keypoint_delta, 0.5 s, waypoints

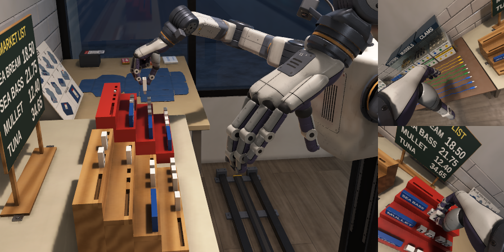R -143 400 1316, -13 99 -2, -99 -13 -11, 7, tips 15 35 124, 24 58 125, 6 58 125, -10 42 56, -22 42 51. L 112 255 519, 0 100 0, 95 0 31, 96, tips 15 12 123, 21 -106 124, 4 -106 125, -13 -107 122, -28 -104 102. Camera 620, 0 39 92, 100 1 0

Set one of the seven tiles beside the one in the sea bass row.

R448540589494499499509501501t501515495i499493498m500493497r500500500l500500500 L500500500499500500499500499
